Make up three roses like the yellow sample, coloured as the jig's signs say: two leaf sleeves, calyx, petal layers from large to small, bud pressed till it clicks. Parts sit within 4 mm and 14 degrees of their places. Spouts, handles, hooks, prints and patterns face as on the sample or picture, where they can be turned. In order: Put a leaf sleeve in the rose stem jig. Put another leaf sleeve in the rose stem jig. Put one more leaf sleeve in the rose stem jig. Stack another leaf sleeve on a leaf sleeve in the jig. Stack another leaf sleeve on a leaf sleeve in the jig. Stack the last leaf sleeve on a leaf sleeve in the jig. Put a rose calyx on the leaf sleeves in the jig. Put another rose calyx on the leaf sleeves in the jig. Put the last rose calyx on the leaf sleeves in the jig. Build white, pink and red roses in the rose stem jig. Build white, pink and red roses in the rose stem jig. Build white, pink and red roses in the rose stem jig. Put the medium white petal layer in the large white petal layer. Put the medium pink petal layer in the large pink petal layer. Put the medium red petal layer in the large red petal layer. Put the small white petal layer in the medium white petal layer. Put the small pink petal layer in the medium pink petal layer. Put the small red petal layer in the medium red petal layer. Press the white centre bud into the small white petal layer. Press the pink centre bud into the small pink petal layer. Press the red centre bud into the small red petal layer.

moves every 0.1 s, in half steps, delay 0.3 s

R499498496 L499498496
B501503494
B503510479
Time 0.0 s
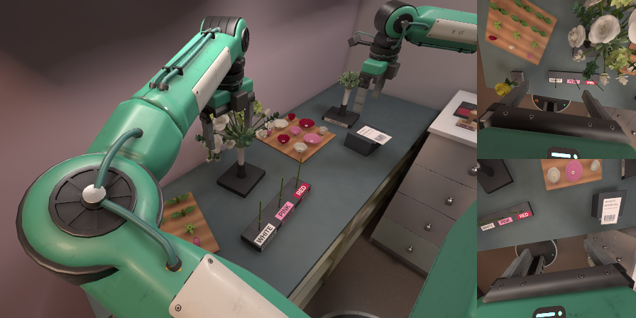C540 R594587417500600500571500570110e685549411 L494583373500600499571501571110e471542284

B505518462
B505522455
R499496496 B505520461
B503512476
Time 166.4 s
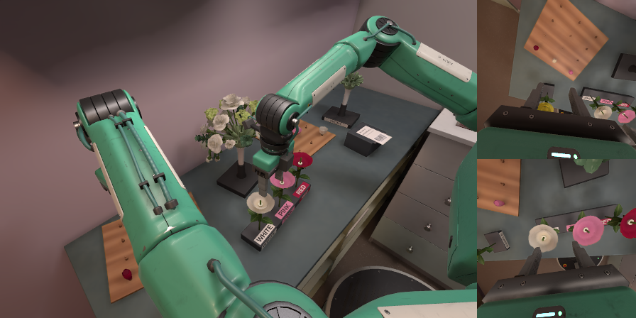C540 R525617369499600500563501578064e596544432 L451600335500600501560500580053e508558262

R561500594e570504572
R556504598500502500500e570508568
R550506599500504500500e569512562
R546510600e568516556
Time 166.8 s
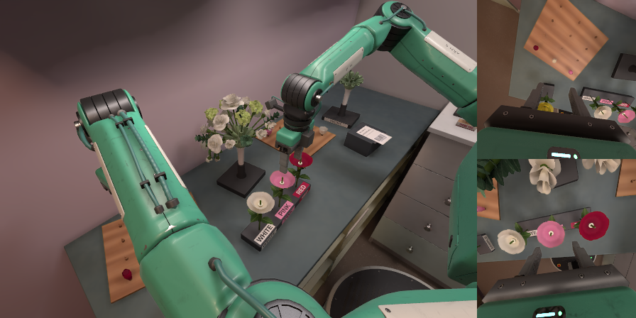C540 R539615388500600500565500576064e612542448 L451600335500600501560500580053e508558262

R540512601502502498500e565520550
R537514604e562524547
R533516604500502500500e561526543
R531518604500504500500e559526537
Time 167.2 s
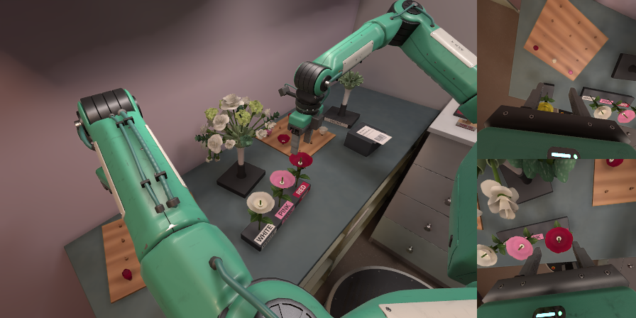C540 R549617409500600499566501575064e627544461 L451600335500600501560500580053e508558262

R527520605e552528532
R523522604502502500500e545528527
R520526602502502500500e540530524
R518528602502504500500e536530521
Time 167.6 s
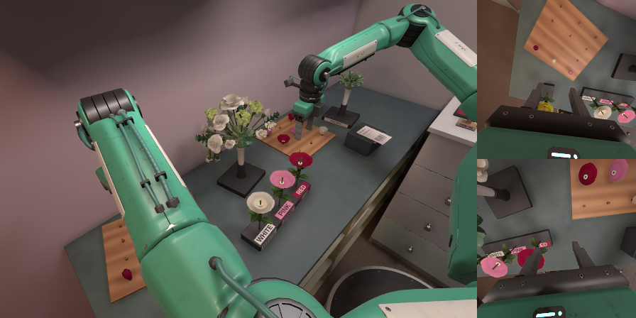C540 R555621432500600500568500574064e641550470 L451600335500600500560500580053e508558262

R518530602e529530518
R516534603500502500500e523530515
R514538599500502500500e514530512
R511546597
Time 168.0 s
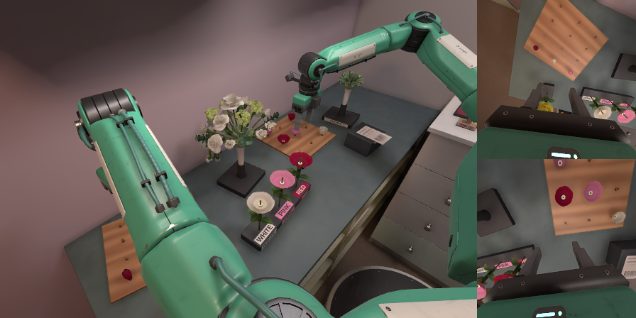C540 R559627454500600500569500572064e649556474 L451600335500600500560500580053e508558262

R511552593502502500500
R509558584502504502500
R508564565
R508562547
